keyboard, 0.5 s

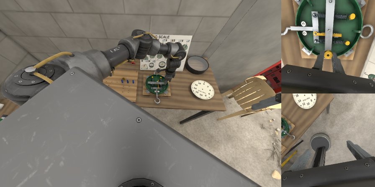R 458 315 74, 0 100 0, 83 0 -56, 110. L 211 658 452, 0 100 0, 23 0 97, 24. Base. Head 34 63. Camera 723, 0 89 45, 100 0 0

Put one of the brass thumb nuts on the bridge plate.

L> a1 f4 x24
